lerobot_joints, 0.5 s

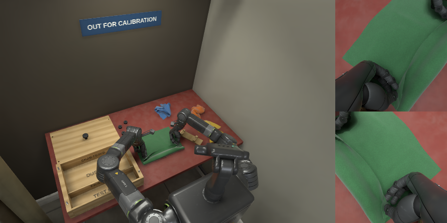R joints 58 31 -50 70 67 -93 12, 503 -211 872, -59 0 -81, 76 34 -56, 5, tips 15 38 123, 24 57 124, 5 58 124, -10 40 62, -21 40 56. L joints 86 14 -103 64 100 -66 30, 505 28 872, -58 0 -81, -76 34 55, 0, tips 15 -42 123, 24 -57 125, 6 -57 124, -10 -40 62, -21 -39 56. Torso joints 322. Base. Camera -194 369 2026, 60 -40 -69, -49 -87 9
{"right_j1.pos": 57.8, "right_j2.pos": 31.1, "right_j3.pos": -50.0, "right_j4.pos": 70.0, "right_j5.pos": 66.9, "right_j6.pos": -93.4, "right_j7.pos": 11.7, "right_grip.pos": 5, "right_thumb_x.pos": 14.8, "right_thumb_y.pos": 37.9, "right_thumb_z.pos": 122.9, "right_index_x.pos": 23.7, "right_index_y.pos": 56.5, "right_index_z.pos": 124.5, "right_middle_x.pos": 5.2, "right_middle_y.pos": 58.5, "right_middle_z.pos": 123.8, "right_ring_x.pos": -9.8, "right_ring_y.pos": 40.4, "right_ring_z.pos": 61.7, "right_little_x.pos": -21.3, "right_little_y.pos": 39.5, "right_little_z.pos": 56.0, "left_j1.pos": 85.7, "left_j2.pos": 14.5, "left_j3.pos": -103.4, "left_j4.pos": 63.6, "left_j5.pos": 100.4, "left_j6.pos": -65.8, "left_j7.pos": 30.3, "left_grip.pos": 0, "left_thumb_x.pos": 15.0, "left_thumb_y.pos": -41.8, "left_thumb_z.pos": 123.3, "left_index_x.pos": 24.2, "left_index_y.pos": -56.5, "left_index_z.pos": 125.0, "left_middle_x.pos": 5.7, "left_middle_y.pos": -57.5, "left_middle_z.pos": 124.3, "left_ring_x.pos": -9.8, "left_ring_y.pos": -40.5, "left_ring_z.pos": 61.7, "left_little_x.pos": -21.1, "left_little_y.pos": -39.5, "left_little_z.pos": 55.8, "t1.pos": 322.4, "forward.pos": 0.0, "left.pos": 0.0, "turn_left.pos": 0.0}

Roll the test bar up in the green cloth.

{"right_j1.pos": 58.4, "right_j2.pos": 31.2, "right_j3.pos": -49.6, "right_j4.pos": 70.5, "right_j5.pos": 66.4, "right_j6.pos": -92.7, "right_j7.pos": 11.7, "right_grip.pos": 28, "right_thumb_x.pos": 15.0, "right_thumb_y.pos": 26.7, "right_thumb_z.pos": 124.4, "right_index_x.pos": 23.6, "right_index_y.pos": 66.1, "right_index_z.pos": 125.1, "right_middle_x.pos": 7.6, "right_middle_y.pos": 71.7, "right_middle_z.pos": 125.6, "right_ring_x.pos": -9.8, "right_ring_y.pos": 40.0, "right_ring_z.pos": 65.6, "right_little_x.pos": -21.1, "right_little_y.pos": 39.3, "right_little_z.pos": 59.5, "left_j1.pos": 86.3, "left_j2.pos": 14.5, "left_j3.pos": -103.1, "left_j4.pos": 63.3, "left_j5.pos": 99.8, "left_j6.pos": -65.5, "left_j7.pos": 30.1, "left_grip.pos": 26, "left_thumb_x.pos": 15.0, "left_thumb_y.pos": -27.1, "left_thumb_z.pos": 124.5, "left_index_x.pos": 24.1, "left_index_y.pos": -66.2, "left_index_z.pos": 125.6, "left_middle_x.pos": 6.5, "left_middle_y.pos": -69.0, "left_middle_z.pos": 125.7, "left_ring_x.pos": -9.9, "left_ring_y.pos": -40.0, "left_ring_z.pos": 65.7, "left_little_x.pos": -20.7, "left_little_y.pos": -38.8, "left_little_z.pos": 58.8, "t1.pos": 322.3, "forward.pos": 0.0, "left.pos": 0.0, "turn_left.pos": 0.0}
